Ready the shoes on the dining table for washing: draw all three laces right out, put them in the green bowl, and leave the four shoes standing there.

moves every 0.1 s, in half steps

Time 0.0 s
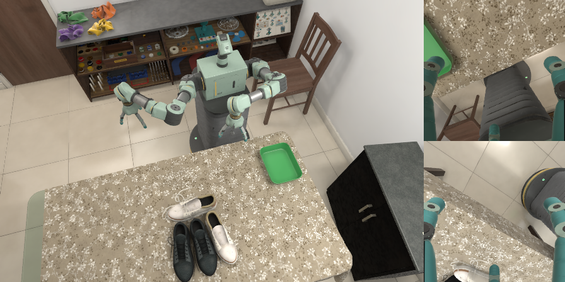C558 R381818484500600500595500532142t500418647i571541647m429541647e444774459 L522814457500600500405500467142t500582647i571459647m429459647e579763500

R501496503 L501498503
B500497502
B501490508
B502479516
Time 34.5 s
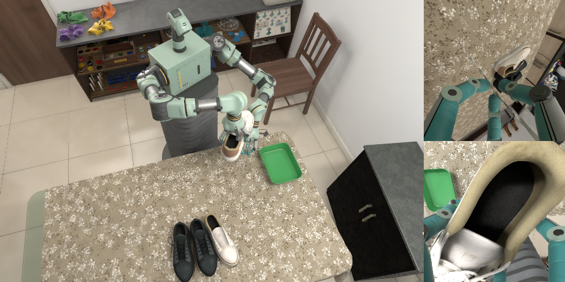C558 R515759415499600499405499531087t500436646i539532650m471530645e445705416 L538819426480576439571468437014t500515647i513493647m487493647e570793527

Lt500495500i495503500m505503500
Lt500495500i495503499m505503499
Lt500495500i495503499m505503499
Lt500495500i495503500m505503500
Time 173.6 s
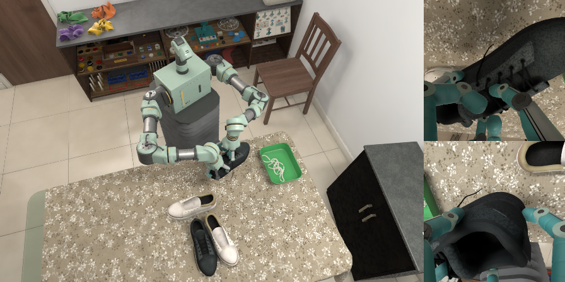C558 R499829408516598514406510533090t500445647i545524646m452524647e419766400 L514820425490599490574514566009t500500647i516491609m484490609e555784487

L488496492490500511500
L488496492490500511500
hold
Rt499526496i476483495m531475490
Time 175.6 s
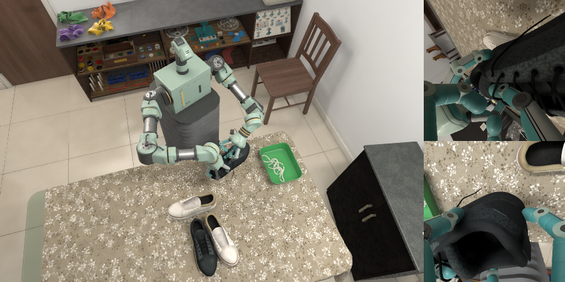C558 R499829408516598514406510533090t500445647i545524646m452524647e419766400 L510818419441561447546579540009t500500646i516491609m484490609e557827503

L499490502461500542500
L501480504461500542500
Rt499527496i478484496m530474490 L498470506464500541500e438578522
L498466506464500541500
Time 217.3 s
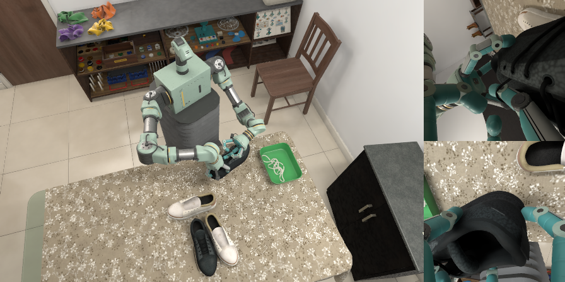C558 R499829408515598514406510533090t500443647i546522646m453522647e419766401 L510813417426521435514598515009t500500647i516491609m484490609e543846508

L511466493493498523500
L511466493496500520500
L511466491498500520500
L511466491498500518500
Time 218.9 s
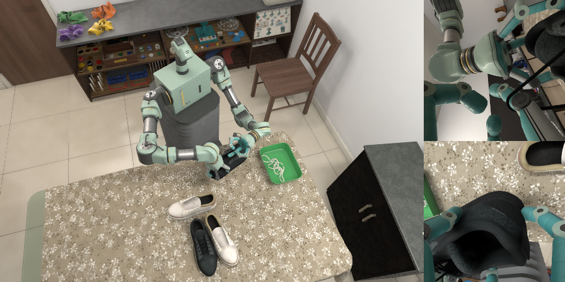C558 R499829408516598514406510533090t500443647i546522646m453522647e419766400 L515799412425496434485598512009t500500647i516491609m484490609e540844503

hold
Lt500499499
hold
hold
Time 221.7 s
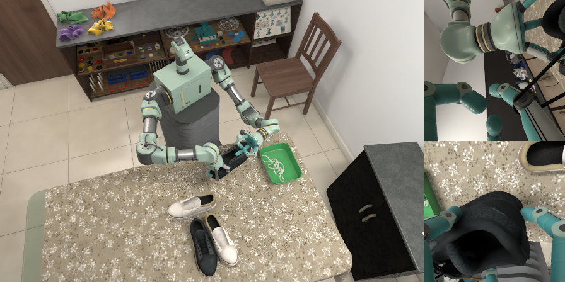C558 R499828408517598514407511534091t500442646i545522647m452521647e418767400 L524787407424500434483597519009t500500646i516491609m484490609e548831498

L516476495503502499500
L516474497504502499500t500497500
L516476497
L514474496504500499500
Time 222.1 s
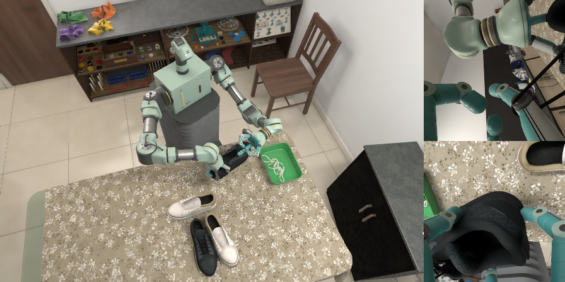C558 R499829408517598514406511534091t500442646i545522647m452521647e419767400 L526784406424500435483596520009t500500647i516491609m484490609e550827497

L514476496
L514476496504500499500t500498499
L516476497
L516476497504502499500
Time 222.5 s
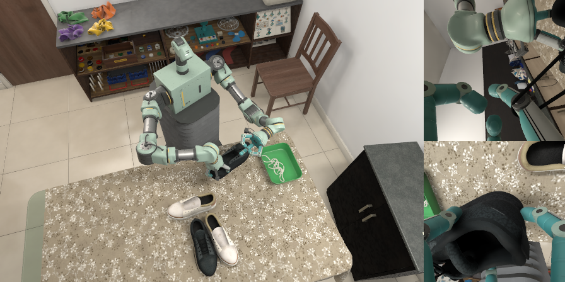C558 R499828408517598514406511534091t500442646i545522647m452521647e419766400 L529781405424501435483596522010t500499647i516491609m484490609e552823496

L516476495
Rt499528497i482487496 L514476496504502501500t500499499
L514474496
L516478497505500497500
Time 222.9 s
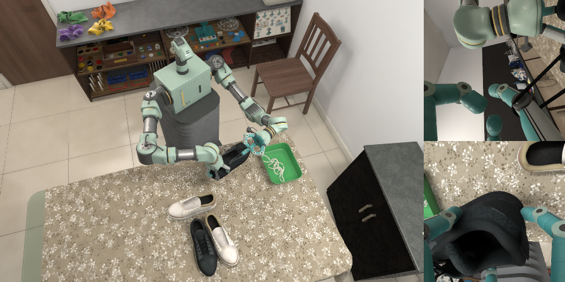C558 R499829408516598514406511534091t500442646i545522646m452521647e419766400 L531778404424502436482595524009t500499646i516491609m484490609e553819495

L529488509511504487500
L543498522516506476500
L556508535522510465500t500500499
Rt499529496i482487496 L566514542524512459500t500500499
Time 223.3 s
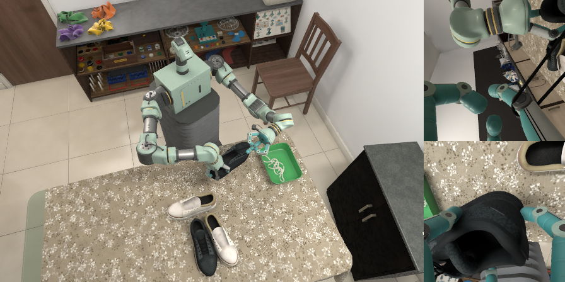C558 R499829408516598514406510533090t500442646i545522646m452521647e419766400 L537779406423516439494595532009t500499646i516491609m484490609e558811496

Rt499529496 L567516545527512456500t500501500
L569516546527514456500t500500501
Rt499530496 L569518546527512456500
L571518548527512456500t500500501
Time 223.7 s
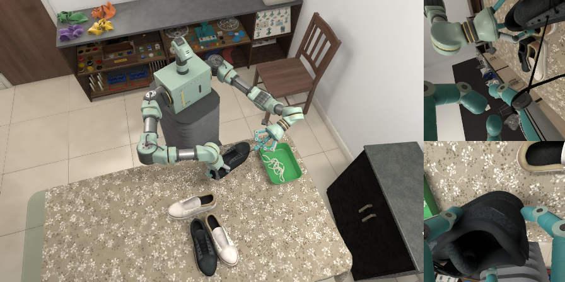C558 R499829408515598514406510533090t500442646i546522646m453522647e419766401 L546782412424537447514589543009t500500646i516491609m484490609e565797498

L575520554527512456500
L583524561527512456500
L594530573526510458500
L602534581524508459500
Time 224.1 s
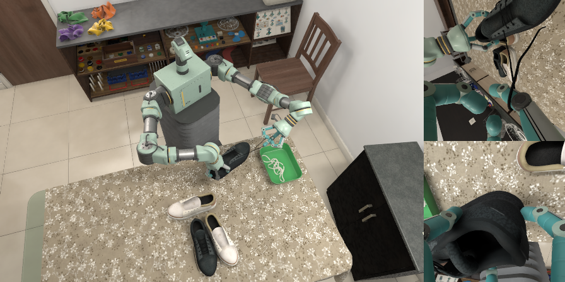C558 R499829408515598514406510533090t500443646i546522646m453522647e419766401 L560787421433562459538575554009t500500647i516491609m484490609e567783500

L610538588524506459500
L612540591523506461500
L613540593523508461500
L611540593525508462500
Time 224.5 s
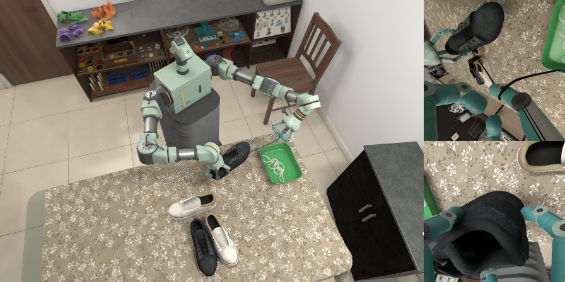C558 R499829408515598514406510533090t500443646i546522646m453522647e419766401 L578794434446579470553560560009t500500647i516491609m484490609e570776505

L610540595524508459500
L603540590523506461500
L573538578521506462500e522494535
L533532559516504469500e533512548
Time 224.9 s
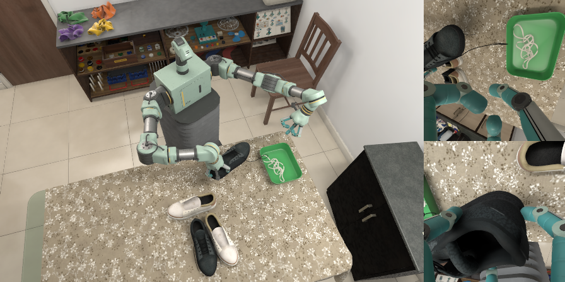C558 R499829408515598514406510533090t500443646i546522646m453522647e419766401 L593801447462591481565541564009t500500647i516491609m484490609e572772508

L470524528509502478500e541526555
L414520500e532534550
L375514476497502495500e520534528
L355510466e506534506
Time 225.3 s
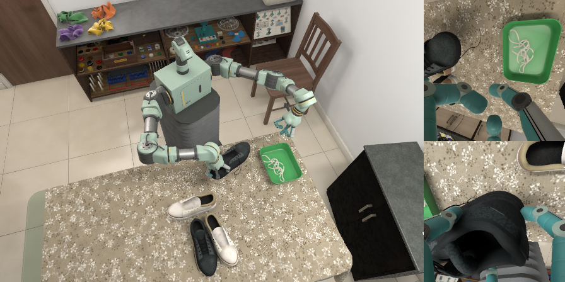C558 R499829408515598514406510533090t500443646i546522646m453522647e419766401 L586804448469594484569534564009t500500647i516491609m484490609e578776518

L349508460494500500500
L349506460494500500500
L349504460494500500500
L351504460494500500500
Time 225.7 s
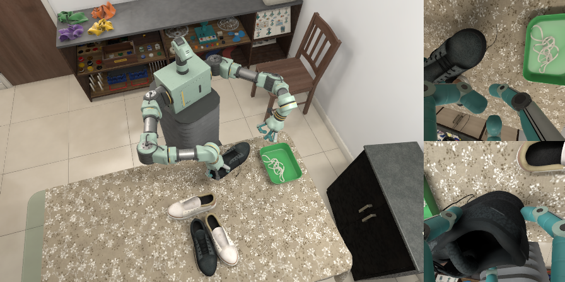C558 R499829408515598514406510533090t500443646i546522646m453522647e419766401 L564805441470594481569535563009t500500647i516491609m484490609e578780516

L351504460494500500500
L351504460494500500500e466522443
L353504461494500500500
L359504463494500500500
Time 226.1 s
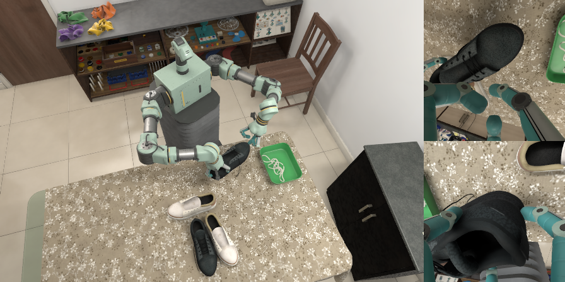C558 R499829408515598514406510533090t500443646i546522646m453522647e419766401 L542806435471593478569536562009t500500647i516491609m484490609e574782509

L380502468
L407502476496500501500
L441500487
hold
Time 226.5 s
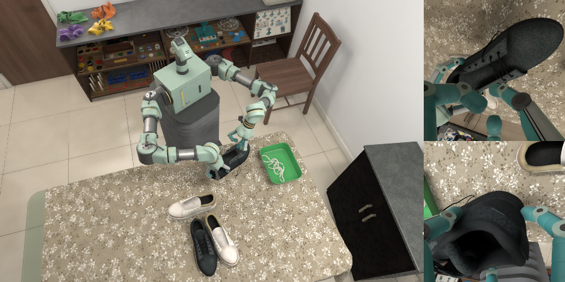C558 R499829408515598514406510533090t500443646i546522646m453522647e419766401 L526807429471593476569538562009t500500647i516491609m484490609e569783502

L487498500498500499500
hold
hold
hold
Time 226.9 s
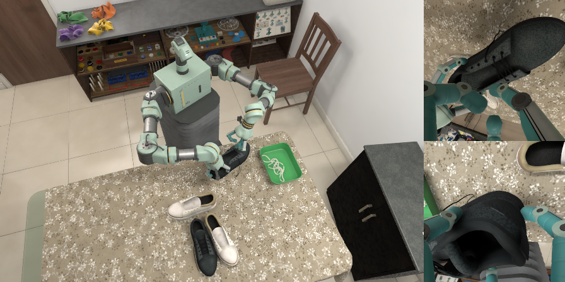C558 R499829408515598514406510533090t500443646i546522646m453522647e419766401 L525807429471593476569538561009t500500647i516491609m484490609e568783501

L496510505510500489500
L494524506520500477500
L489538507529502467500
L489544507533502464500
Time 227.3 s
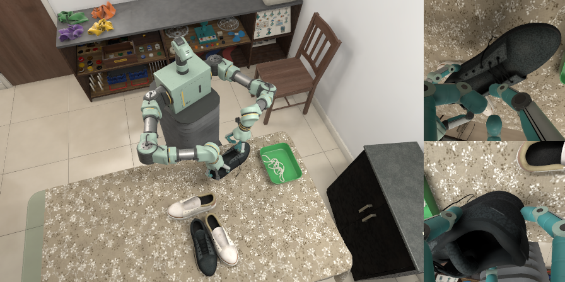C558 R499829408515598514406510533090t500443646i546522646m453522647e419766401 L524811430481597485573524564009t500500647i516491609m484490609e566779499

L490544505533502462500
L492544506531500462500
L492538506524500472500
L494530506
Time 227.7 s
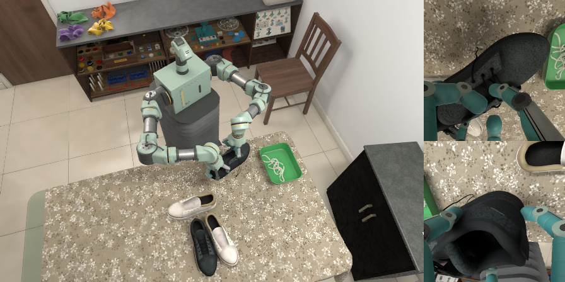C558 R499829408515598514406510533090t500443646i546522646m453522647e419766401 L523818431498600501575501566009t500500647i516491609m484490609e558773492

L494524506e485518482
L494520504
L493514502497500501500
L490506497494500506500
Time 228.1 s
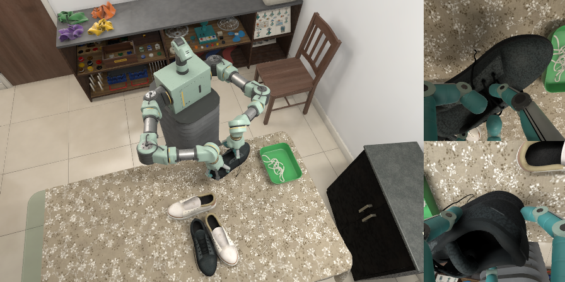C558 R499829408515598514406510533090t500443646i546522646m453522647e419766401 L523821431500600502575499566009t500500647i516491609m484490609e557775490

L487500494491500510500
L488496492490500511500
L488496492490500511500
L488496492490500511500
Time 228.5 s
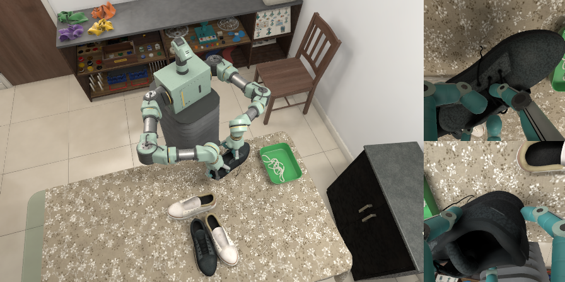C558 R499829408515598514406510533090t500443646i546522646m453522647e419766401 L520821429494600497575506566009t500500647i516491609m484490609e558778490

hold
L494496500494500504500
hold
hold
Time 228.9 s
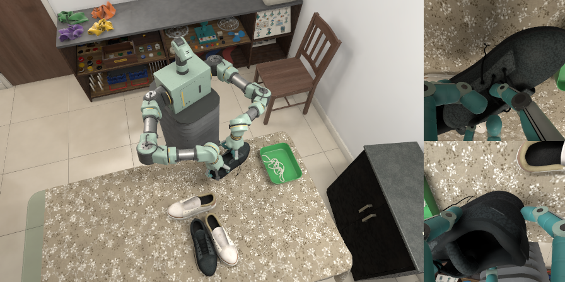C558 R499829408515598514406510533090t500443646i546522646m453522647e419766401 L519821428492599494575510565009t500500647i516491609m484490609e558780491

Lt500500499
hold
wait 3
L499496502501500498500
L499494502503500497500
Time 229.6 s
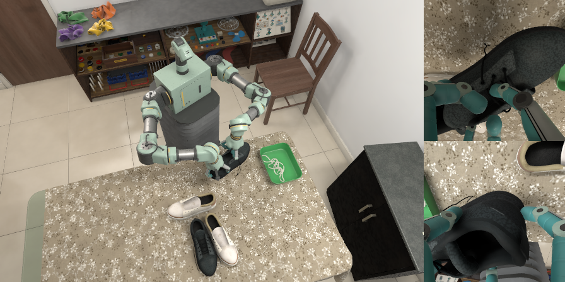C558 R499829408515598514406510533090t500443646i546522646m453522647e419766401 L519821428492600494575510565009t500500646i516491609m484490609e558780491

L497494501
L496494501
Lt500499500
hold
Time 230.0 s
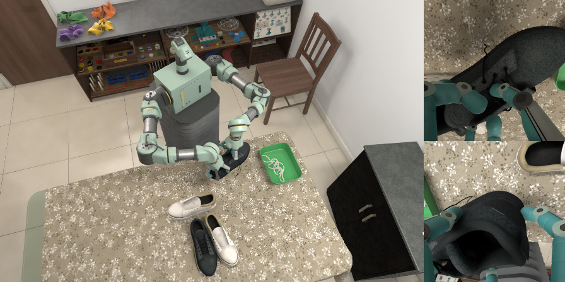C558 R499829408515598514406510533090t500443646i546522646m453522647e419766401 L519821428493600496575508565009t500500647i516491609m484490609e557779490

Lt500499500
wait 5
L499494504
hold
L499492504t500499500
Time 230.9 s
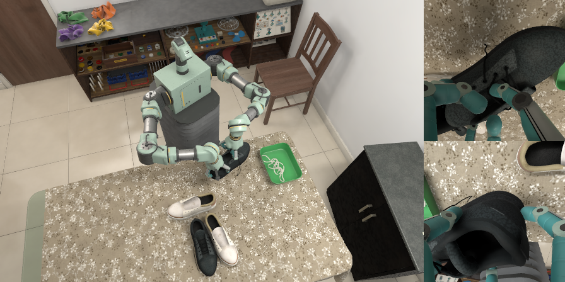C558 R499829408515598514406510533090t500443646i546522646m453522647e419766401 L519821428493600496575508565009t500500647i516491609m484490609e557778490

L501492503
hold
L501494503
hold
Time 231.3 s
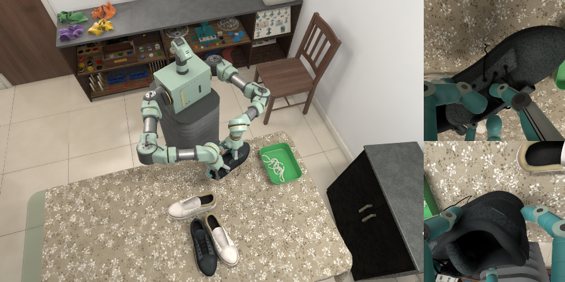C558 R499829408515598514406510533090t500443646i546522646m453522647e419766401 L519820428493600496575508565009t500500647i516491609m484490609e557778490

L499496504
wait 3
L501498504490500511500
L501498503479500525500t500500499
L503500503470498534500
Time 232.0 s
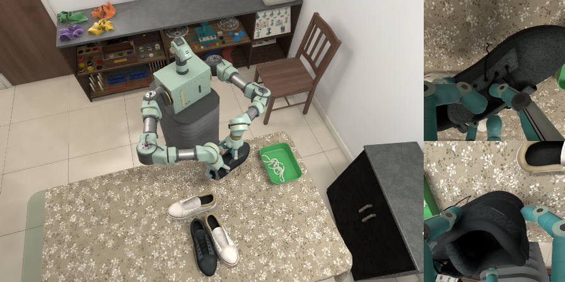C558 R499829408515598514406510533090t500443646i546522646m453522647e419766401 L518820427489599492575513565009t500500647i516491609m484490609e559780491

L504500501464500539500
L504500501464498541500e539608548
L502500501464500541500
L502500501463498543500t500499500
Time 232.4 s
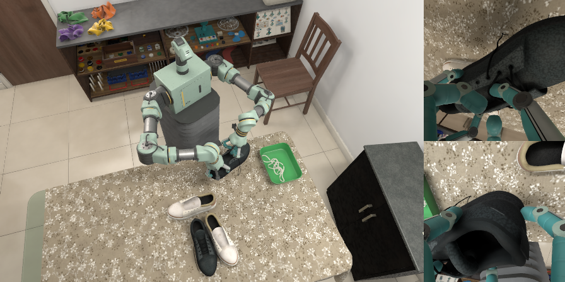C558 R499829408515598514406510533090t500443646i546522646m453522647e419766401 L518820427472593477570536562009t500500646i516491609m484490609e565794499

L502500501463498543500
L502500501463498543500
L502498501463498543500
L502500501463500543500
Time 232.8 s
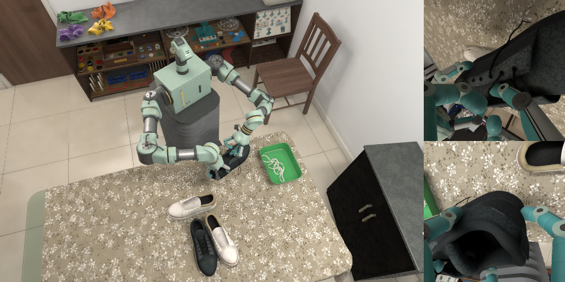C558 R499829408515598514406510533090t500443646i546522646m453522647e419766401 L518820426453579461559561553009t500500647i516491609m484490609e568811507

L501500498461500542500
L501500498461500542500e467616542
L501498498461498542500
L499488502463498543500
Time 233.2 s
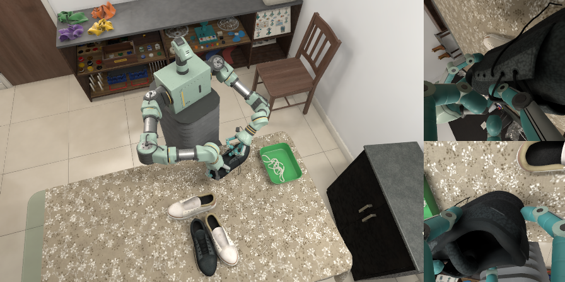C558 R499829408515598514406510533090t500443646i546522646m453522647e419766401 L517820425436555446541583537009t500500647i516491609m484490609e565828513

L499480502463498543500
L499470504463498543500
L498466506464500541500
L496468507467500531500
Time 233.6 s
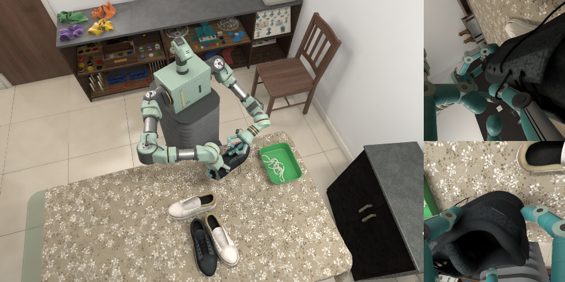C558 R499829408515598514406510533090t500443646i546522646m453522647e419766401 L517816424428529438521596520009t500500647i516491609m484490609e558841518

L494470506472500520500e456544500
L490472505475500511500
L488472505477500507500
Rt499529497i481488497 L488472505477500505500
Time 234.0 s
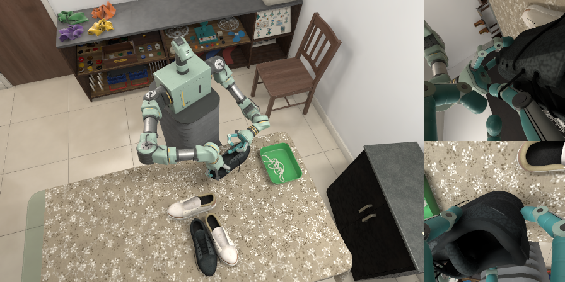C558 R499829408516598514406510533090t500443646i546522646m453522647e419766400 L516812425425514435512599506009t500501647i516491609m484490609e552847519

L488472505478500503500
L487472506478500503500
L487472506478502503500
L487472506478502503500
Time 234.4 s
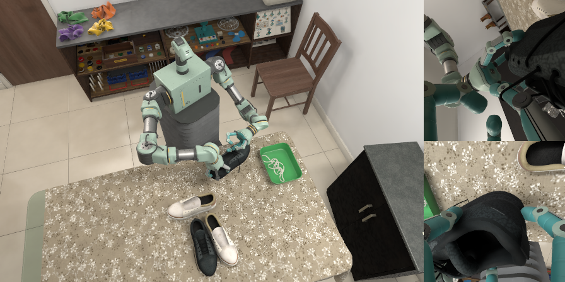C558 R499829408516598514406510533090t500443646i546522646m453522647e419766400 L514808425425505434511599495009t500501647i516491609m484490609e548850518

L488474505480502504500
L491480503484500503500t500498499
hold
hold
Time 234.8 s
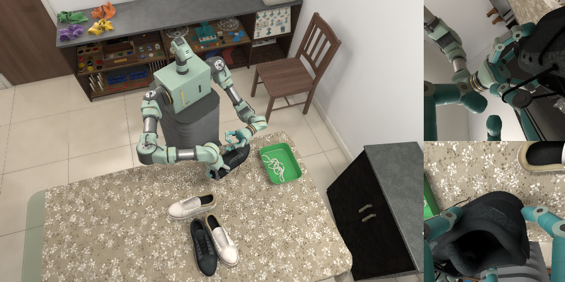C558 R499829408516598514406510533090t500443646i546522646m453522647e419766400 L513805425425497434509599486009t500501647i516491609m484490609e545851517

hold
Lt500498499
hold
hold
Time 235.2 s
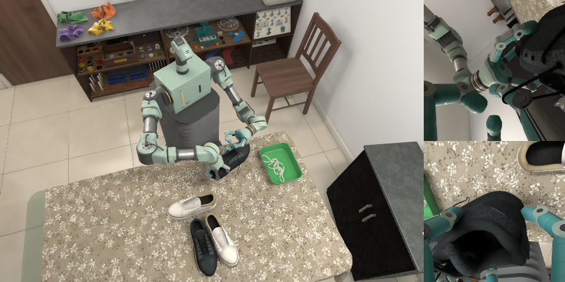C558 R499829408516598514406510533090t500443646i546522646m453522647e419766400 L513804425425497434508599485009t500500647i516491609m484490609e544852517

hold
hold
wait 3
L498492508
L494486513501500498500
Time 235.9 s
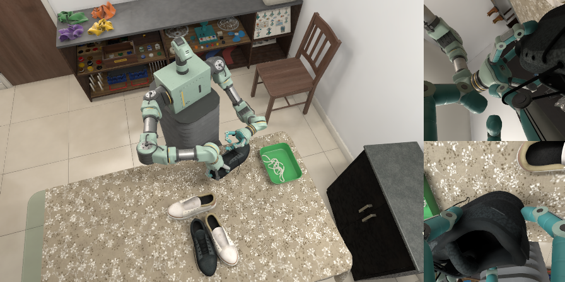C558 R499829408516598514406510533090t500443646i546522646m453522647e419766400 L513804425425497434508599485009t500499646i516491609m484490609e544852517

L491480516499500497500
L490476518
L490476518499500497500t500499500
Rt499529496 L490476518
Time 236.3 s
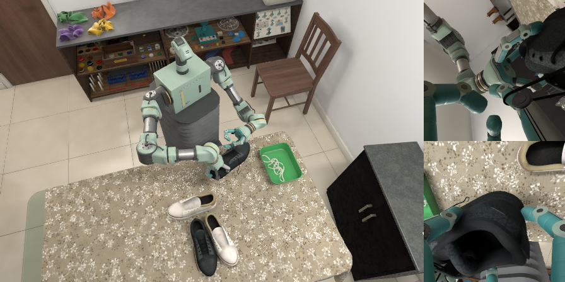C558 R499829408516598514406510533090t500443646i546522646m453522647e419766400 L512802427425497434509598485009t500500646i516491609m484490609e546851517

L490476518499500497500t500499500
L490476518499500497500
L490476518
L490476518499500497500
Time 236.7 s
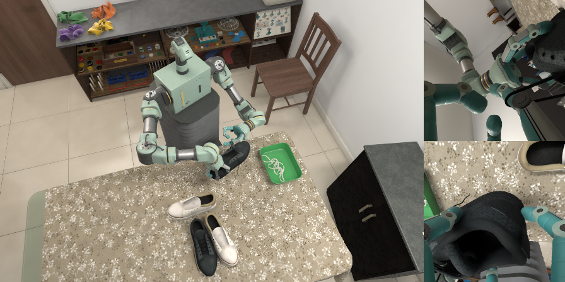C558 R499829408516598515406510533090t500443646i546522646m453522647e419766400 L510799430425498434511598484009t500501647i516491609m484490609e547850518

L490478518t500498499
Rt499530496 L490476518499500496500
L488476517
L488476517t500498498
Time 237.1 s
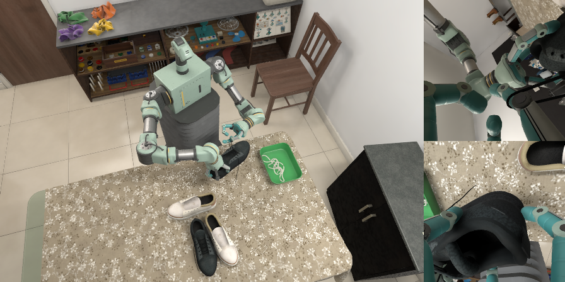C558 R499829408516598515406511533090t500443646i546522646m453522647e419766400 L509796432425499434512598484010t500501647i516491609m484490609e549849518

L488476519t500497498
L489476520499500497500
L489476520e506492494
Rt499530496m528475491 L490476518e506490494
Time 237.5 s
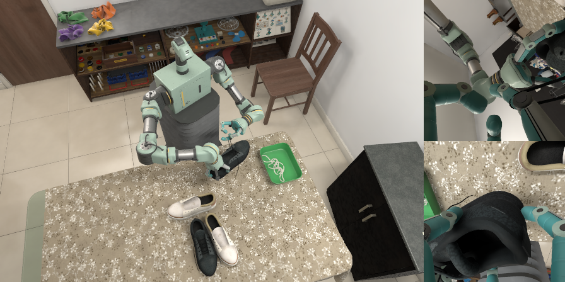C558 R499828408516597515406511533090t500443646i546522647m453523646e419767400 L507793434425499434513598483009t500501647i516491609m484490609e550848518

L490474518499500497500e506490494
L490474518e510486495
L489474520499498496500t500496498e512486495
L489474520t500495498
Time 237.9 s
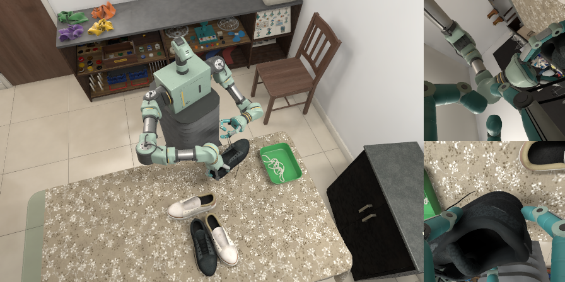C558 R499828408517597516406511532090t500443646i546522647m454523646e418767400 L506791436425499434514597483010t500502647i516491609m484490609e551847517

L489474520
L489474520501500496500t500494498
Rt499531495i479488495m527474491 L489474520
Rt499530496i479488496m528474491 L489474520501500496500t500494498
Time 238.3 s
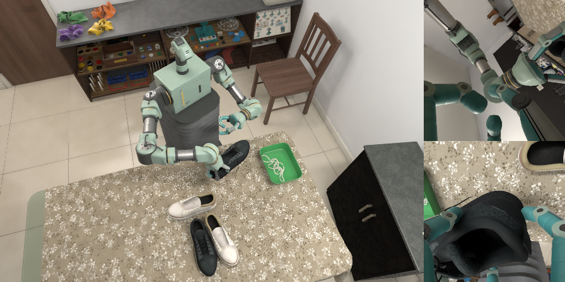C558 R499829408516597515406511533090t500443646i546523647m454523647e418767400 L504787438425500434516597482011t500497646i516491609m484490609e553845517

R501494504497502503500t499528497i480488496m530474490 L493480517t500501501
L490478518499498497500t500503501
L490478518
Rt499529496 L490478518499500497500
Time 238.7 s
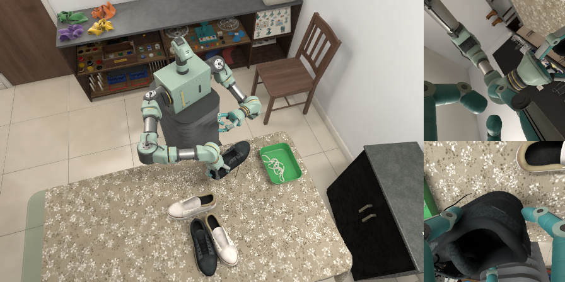C558 R499829408515598514406509533090t500443647i545523646m453522647e420766401 L503784440426501433517597483010t500499646i516491609m484490609e555843516

R499496502501500498500 L490478518499500497500t500501500
L491478516499500497500
L490478518499500497500
L490478518499500497500
